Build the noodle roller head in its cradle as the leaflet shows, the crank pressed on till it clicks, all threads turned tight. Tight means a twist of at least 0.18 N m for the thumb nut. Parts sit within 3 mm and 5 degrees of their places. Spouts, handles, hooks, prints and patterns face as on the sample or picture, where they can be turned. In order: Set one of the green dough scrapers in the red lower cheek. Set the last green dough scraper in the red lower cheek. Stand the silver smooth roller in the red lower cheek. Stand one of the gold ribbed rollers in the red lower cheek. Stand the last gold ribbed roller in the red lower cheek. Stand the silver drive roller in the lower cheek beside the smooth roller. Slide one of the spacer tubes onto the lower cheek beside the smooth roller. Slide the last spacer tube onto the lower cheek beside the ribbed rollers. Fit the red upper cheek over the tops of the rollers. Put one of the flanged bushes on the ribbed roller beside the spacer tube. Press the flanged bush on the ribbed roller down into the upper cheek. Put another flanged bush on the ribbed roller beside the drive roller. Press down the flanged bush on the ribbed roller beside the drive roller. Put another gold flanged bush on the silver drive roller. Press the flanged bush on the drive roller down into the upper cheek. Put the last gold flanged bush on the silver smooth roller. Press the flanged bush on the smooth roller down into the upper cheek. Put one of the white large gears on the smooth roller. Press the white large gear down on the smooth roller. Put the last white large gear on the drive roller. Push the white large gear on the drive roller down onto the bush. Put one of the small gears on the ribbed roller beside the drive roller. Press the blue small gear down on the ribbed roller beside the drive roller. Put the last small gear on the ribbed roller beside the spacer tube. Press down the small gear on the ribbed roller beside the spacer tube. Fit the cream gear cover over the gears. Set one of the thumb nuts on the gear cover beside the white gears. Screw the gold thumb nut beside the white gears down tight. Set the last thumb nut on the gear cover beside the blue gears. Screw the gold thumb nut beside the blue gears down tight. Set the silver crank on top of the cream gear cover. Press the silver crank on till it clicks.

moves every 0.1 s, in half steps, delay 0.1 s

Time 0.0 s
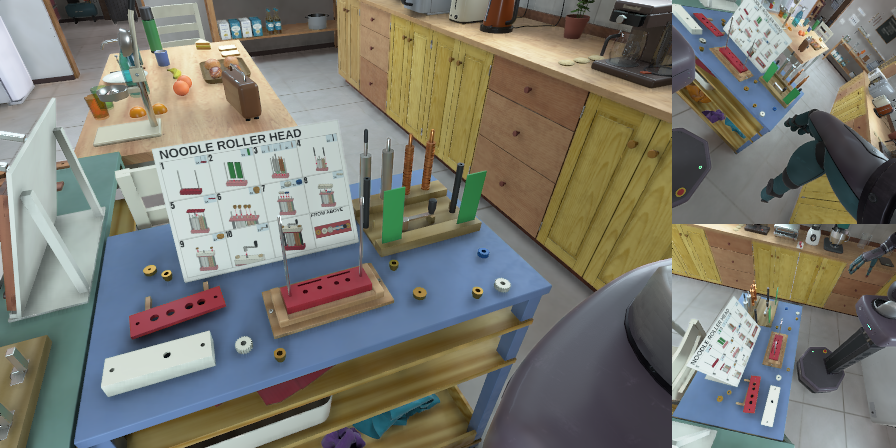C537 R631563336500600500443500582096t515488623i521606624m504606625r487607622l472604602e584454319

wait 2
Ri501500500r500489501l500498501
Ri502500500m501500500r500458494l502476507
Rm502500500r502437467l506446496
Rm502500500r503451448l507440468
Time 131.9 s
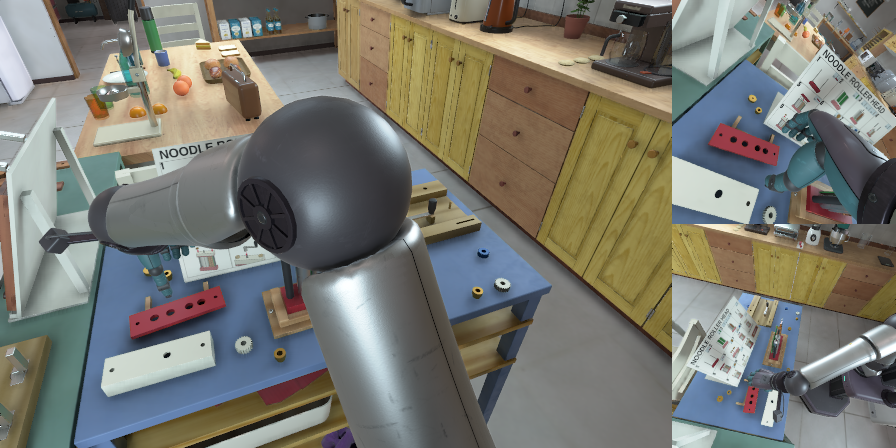C537 R421621376499600503473496596073t515503625i521591625m504592625r488592622l472594607e497529300

R456612536496474501500
R465600530496480501500
R475586521497484499500e473556554
R484564513
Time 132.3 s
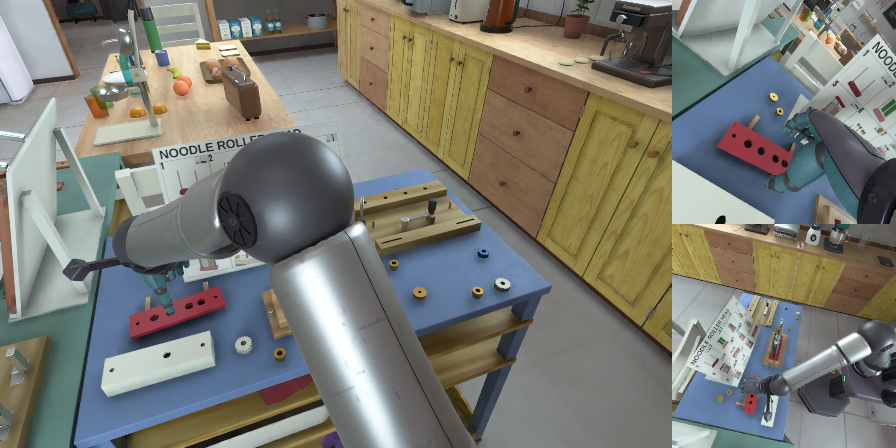C537 R414640382500600500460500592073t515503625i521591625m504592625r488592622l472593607e489540312

R493546504
R498524501
hold
R502502499
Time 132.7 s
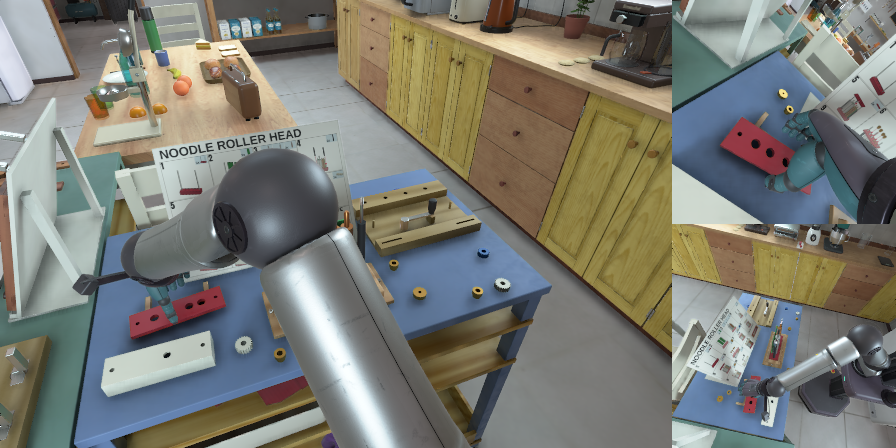C537 R412647383500600500457500590073t515503625i521591625m504592625r488592622l472593607e486545316

hold
hold
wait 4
R506510501t500504500i500494500m500495500r500496500l500490502
R508524502
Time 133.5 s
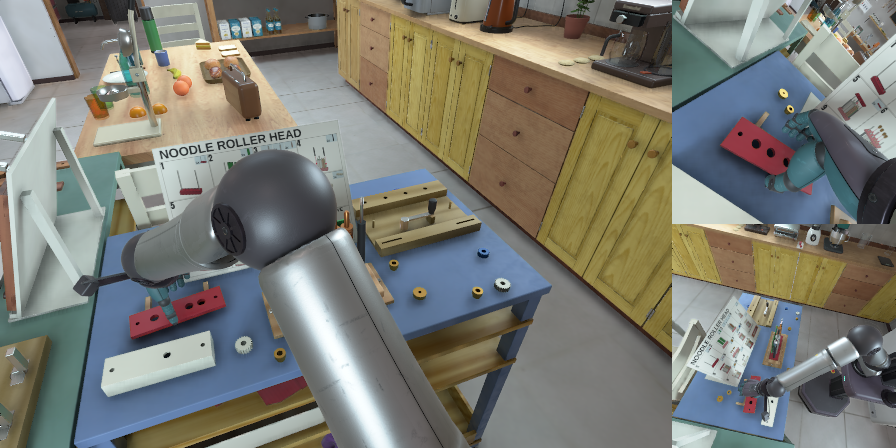C537 R412648383500600500457500590073t515503625i521591625m504592625r488592622l472593607e486545316

R508532502i500494500m500495500r500496500l500492501
R507530500t500503500i500495500m500495500r500495500l500495500
R504518499t500503500i500495500m500495500r500495500l500495500
Rt500503500i500495500m500495500r500495500l500495500
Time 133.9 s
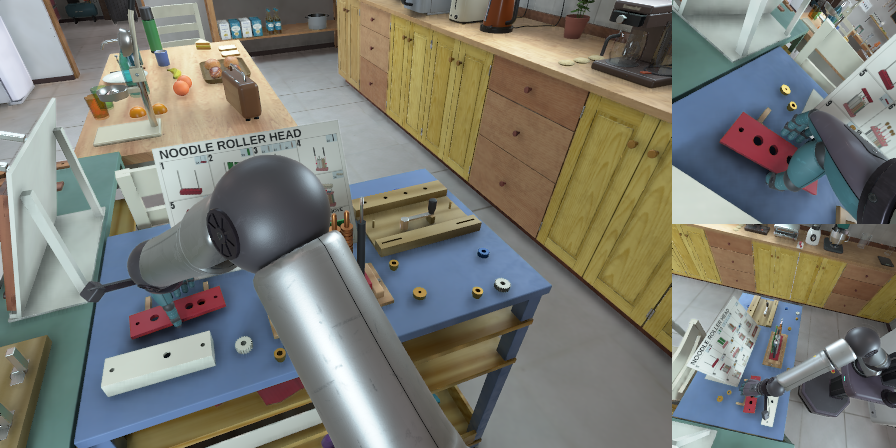C537 R413652384500600500457500590062t515507625i521584625m504585625r488586622l472582609e484547317

Rt500503500i500495500m500495500r500495500l501495500
Rt500504500i500495500m500495500r500495500l501495500
Rt500499500i500501500m500495500r500495500l500495500
Rt500505500i500498500m500499500r500495500l500501500
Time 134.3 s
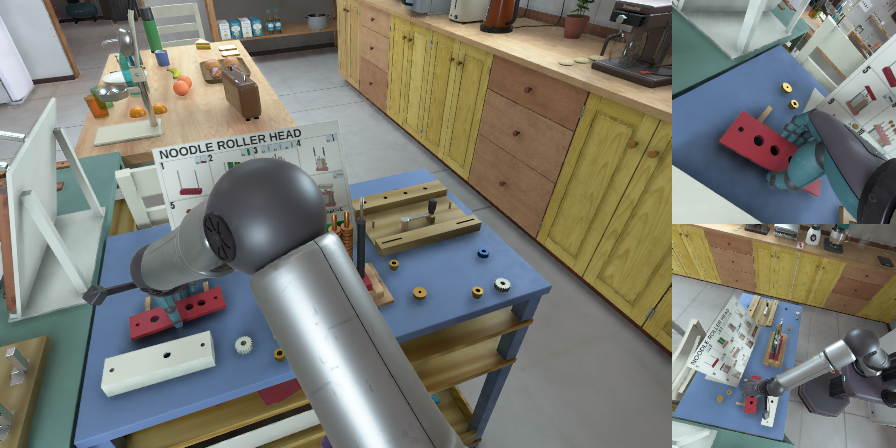C537 R413653384500600500457500590055t515509625i521579625m504579625r488580622l473575609e483547317

Rt500515498i500494499m500499499
Rt501524497i500489499m500497499
Rt501524497i500489499m500495499r500497499
Rt500525496i500486498m500492499l500498500
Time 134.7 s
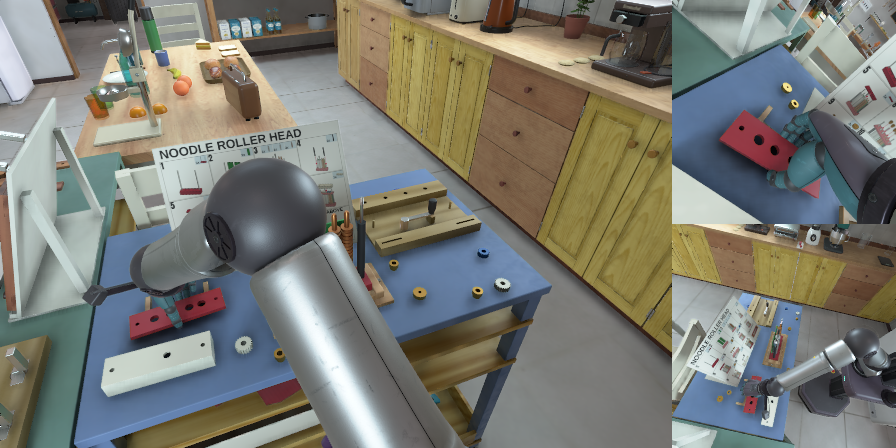C537 R413653384500600500457500590053t516511624i521578625m504579625r488578622l473576609e483548317

Rr500496499l503500500
Rl503503500
Ri500488498
Rl500503500
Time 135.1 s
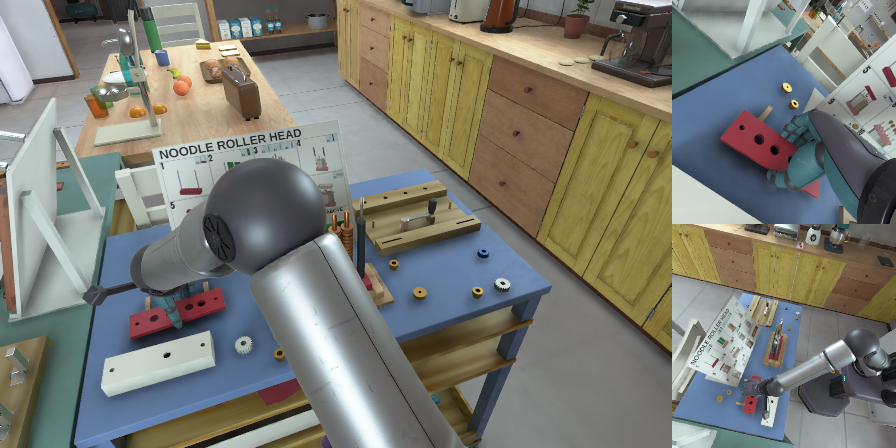C537 R413653384500600500457500590052t516511624i521578625m504578625r487578622l475578609e483548317

Rl500503500
hold
Rl500503500
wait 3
R503482501
R503460501
R503422501
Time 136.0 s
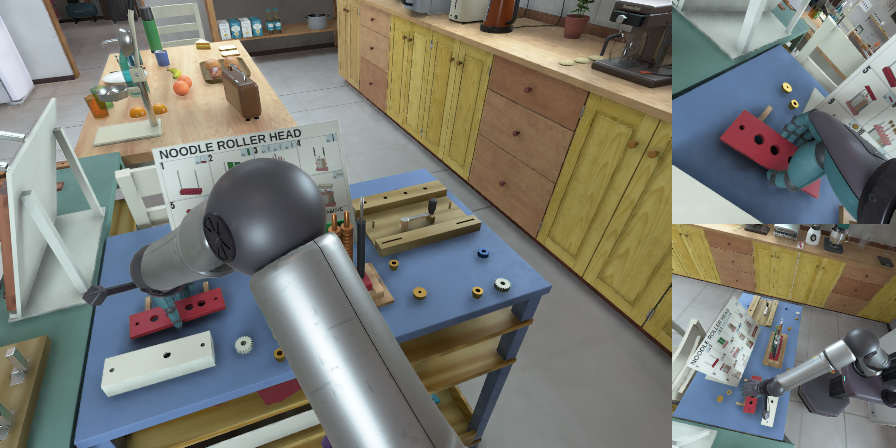C537 R413653384500600500457500590052t516511624i521578625m504578626r487578622l475582609e483547317

R503392498
R503368498
R501358497e551458483
R502352499e548464483
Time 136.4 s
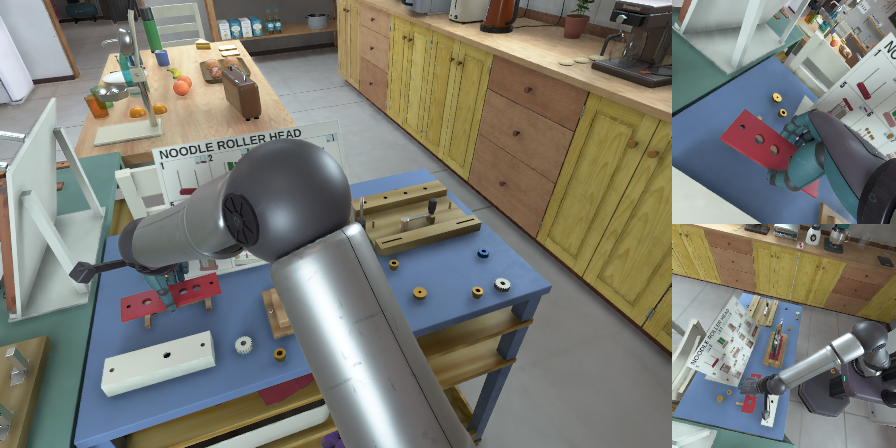C537 R413638384500600500457500590052t516511624i521578625m504579626r487578622l475582609e490542315

R503352498e543468482
R509354499e539470479
R522356500
R545368504500502500500
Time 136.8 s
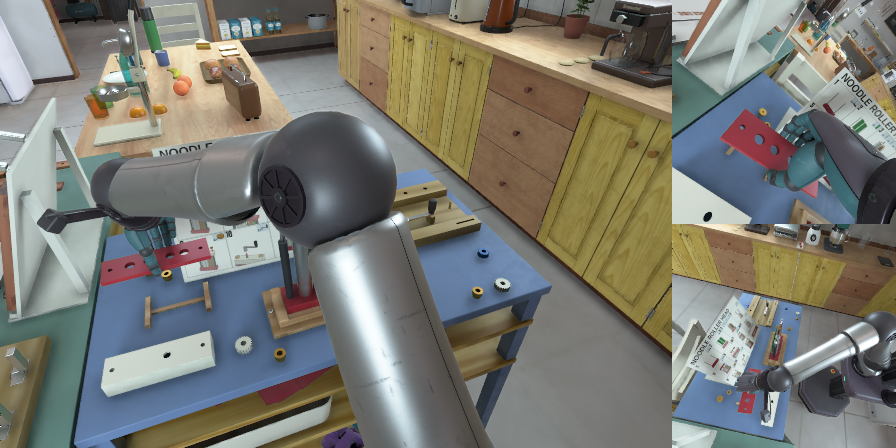C537 R413614384500600500457500590052t516511624i521578625m504579626r487578621l475582609e497535311

R574384507
R604414509500504500500
R625440512500504500500
R637464513500506500500
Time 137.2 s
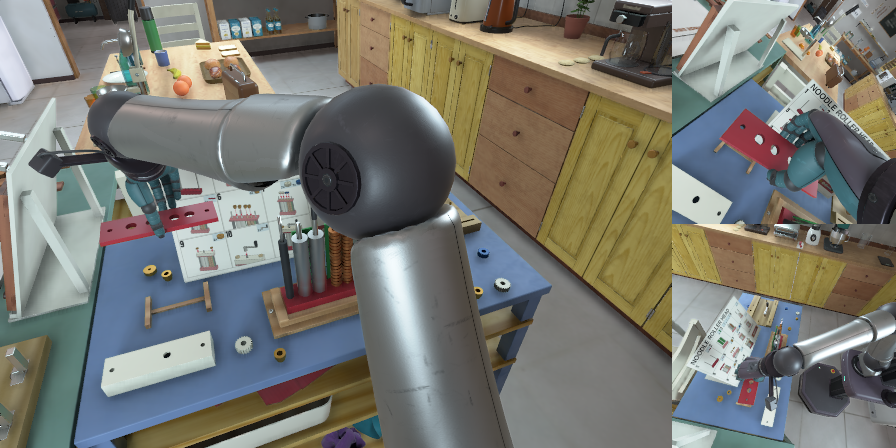C537 R423595385500600500459500591052t516511624i521579625m504579626r487578621l475582609e506529306

R641476515
R644482516500506500500
R646482515500506500500
R646482515500506500500
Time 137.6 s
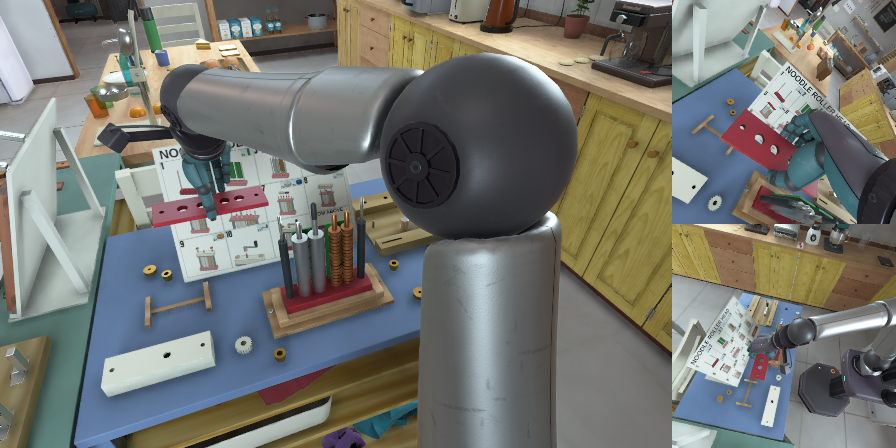C537 R446590388500600500461500592052t516511624i521579625m504579626r487578621l475582609e518523298

R645482513500506500500
R641484515
R636488514500506500500
R620500512e531494478
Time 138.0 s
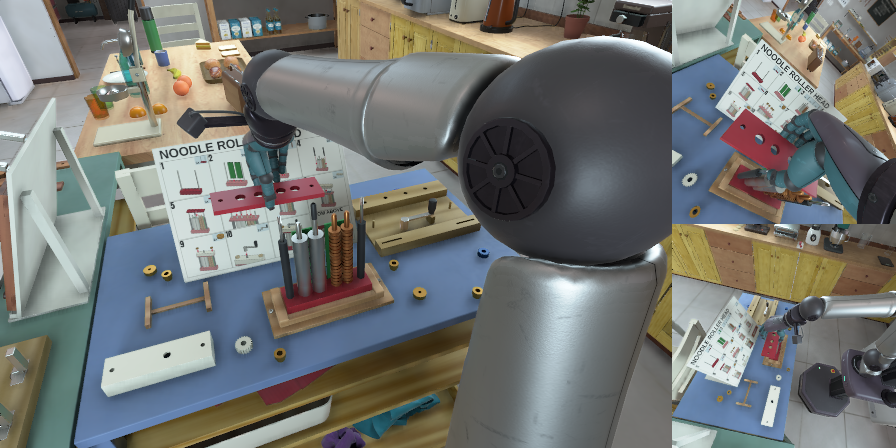C537 R469587391500600500464500593052t516511624i521579625m504579626r487577621l475582609e526520290

R598512508499504498500e526498485
R565522505
R537526502
R516518499
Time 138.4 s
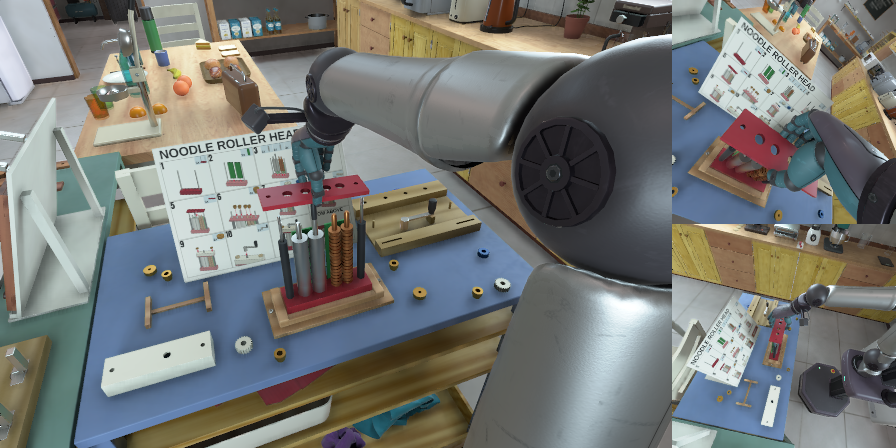C537 R487589393500600500466500594052t516511624i521579625m504579626r487577621l475582609e530520287

hold
hold
hold
hold
hold
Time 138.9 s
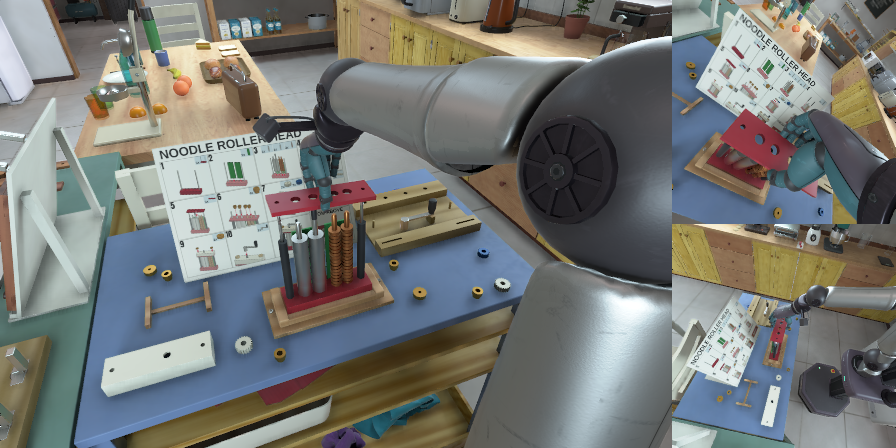C537 R489591393500600500466500594052t516511624i521579625m504579626r487577621l475582609e531520287

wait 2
R500500500502500499500
R500504500502498496500
R498508501504498495500
R500508500505496492500
R500508500
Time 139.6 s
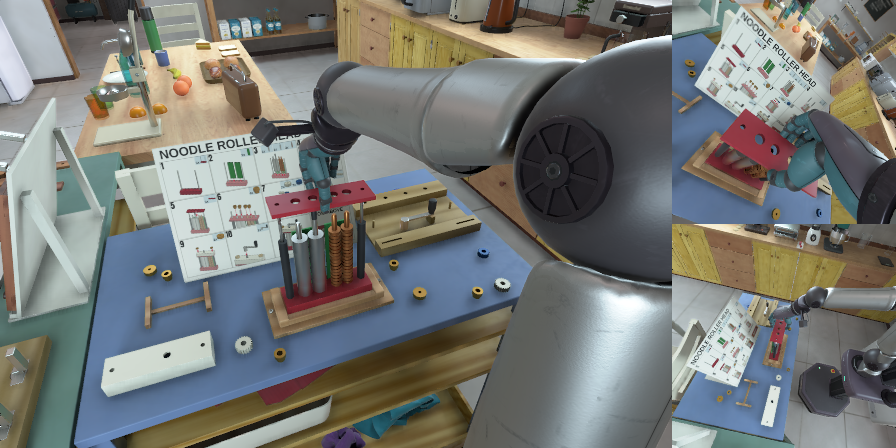C537 R489593394502600501466500594052t516511624i521579625m504579626r487577621l475582609e531520288

R500508500502498496500
R502508499
R502508499
R502508499
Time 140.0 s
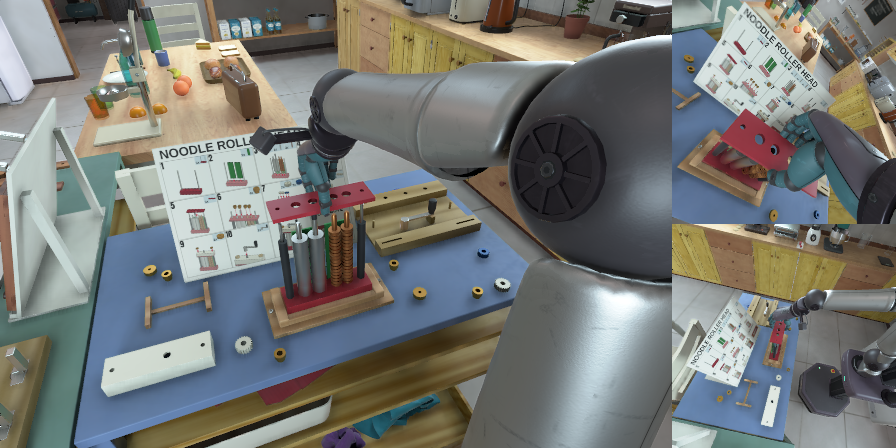C537 R488594394505600503464499593052t516511624i521579625m504579626r487577621l475582609e530520288

R502508499
R502510499
R502510499
R502510499
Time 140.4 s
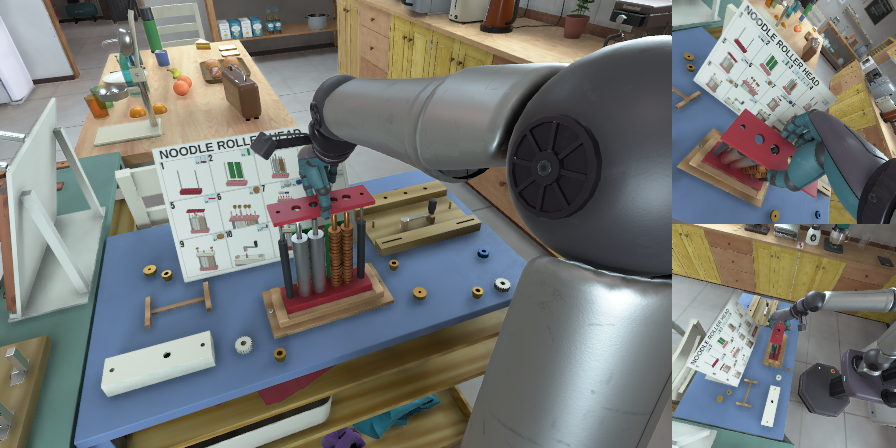C537 R488596394505600502465499594052t516512624i521579625m504579626r487577621l475582609e530520289

R502510499
R501510497
R501510497
R501512497
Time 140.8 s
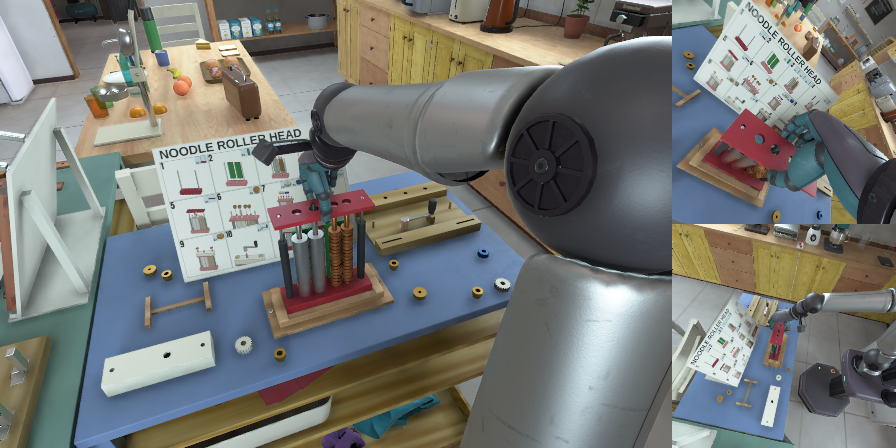C537 R488598394505600502465499594052t516512624i521579625m504579626r487577621l475582609e530520289

R502512499
R502512499
R502510499
R501510497l500502500
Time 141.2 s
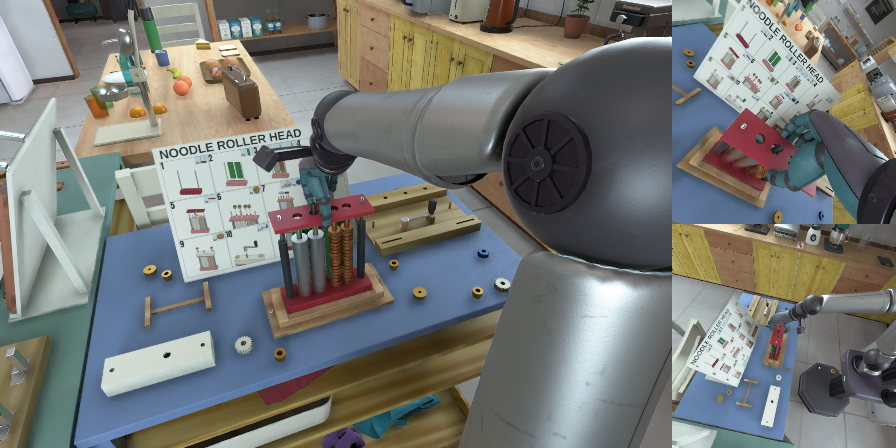C537 R489601394505600503465499593052t516512624i521579625m504579626r487577621l475582609e530521290

R501510497
R501512497l500503500
R502512499l500503500
R502512499i500491499l500503500
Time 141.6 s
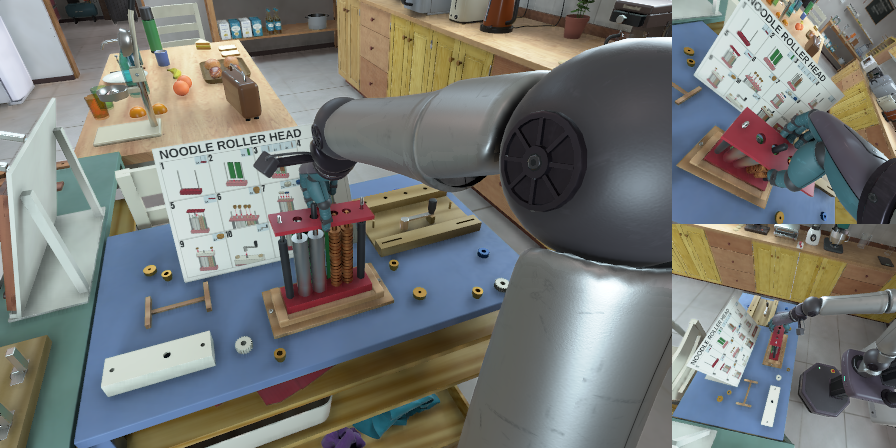C537 R488603394505600502465499594052t515512624i521579625m504579626r488575621l474585610e530521291

R502512499l499504499
R502510499
R502510499
R502510499
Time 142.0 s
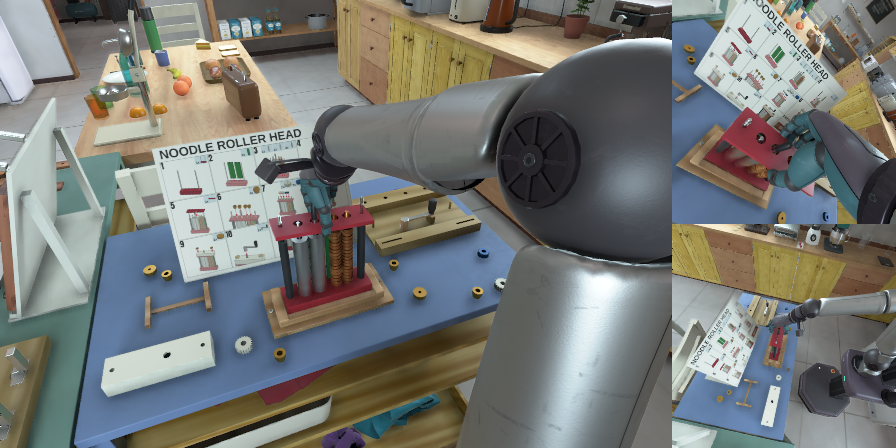C537 R488605394505600502465500593052t516512624i521579625m504579626r488575621l473589609e530521292

R502510499
R502510499
R499510498
R499512498
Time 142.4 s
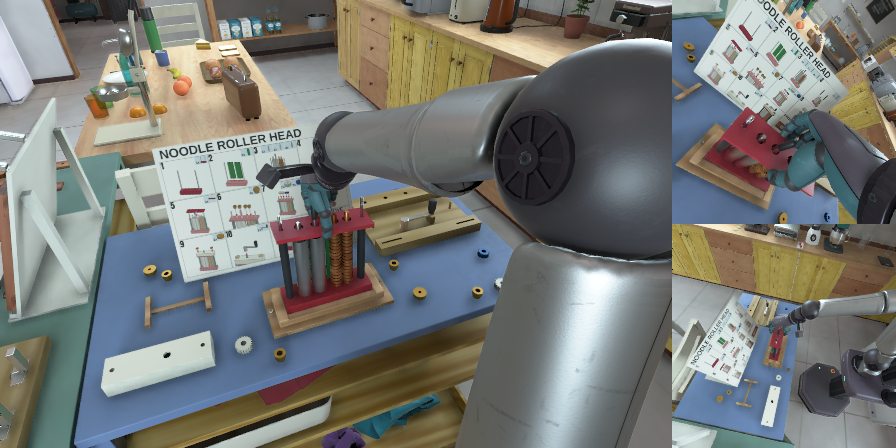C537 R489607394505600502465499593052t516512624i521579625m504579626r488575621l473590609e530521293

R499512498
R502510499
Rl500501500
hold
